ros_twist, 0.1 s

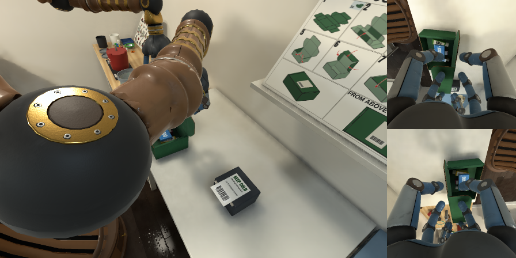R 711 -102 239, 0 22 -98, -64 75 17, 60, tips 0 -40 179, 39 0 179, 0 40 179, -40 0 179. L 711 112 239, 0 -22 -97, 64 75 -17, 60, tips 0 40 178, 39 0 179, 0 -39 179, -40 0 179. Base. Camera 473 -594 651, 36 62 -70, 88 -47 3

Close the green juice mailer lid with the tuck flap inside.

right_twist: {linear: {x: -0.029, y: -0.002, z: -0.097}, angular: {x: 0.08, y: -0.21, z: -0.13}}
right_gripper: {position: 0.060}
right_thumb: {thumb_x: 0.000, thumb_y: 0.000, thumb_z: 0.000}
right_index: {index_x: 0.000, index_y: 0.000, index_z: 0.000}
right_middle: {middle_x: 0.000, middle_y: 0.000, middle_z: 0.000}
right_ring: {ring_x: 0.000, ring_y: 0.000, ring_z: 0.000}
left_twist: {linear: {x: -0.038, y: -0.005, z: -0.103}, angular: {x: -0.15, y: -0.22, z: 0.17}}
left_gripper: {position: 0.060}
left_thumb: {thumb_x: 0.000, thumb_y: 0.000, thumb_z: 0.000}
left_index: {index_x: 0.000, index_y: 0.000, index_z: 0.000}
left_middle: {middle_x: 0.000, middle_y: 0.000, middle_z: 0.000}
left_ring: {ring_x: 0.000, ring_y: 0.000, ring_z: 0.000}
cmd_vel: {linear: {x: 0.000, y: 0.000}, angular: {z: 0.00}}
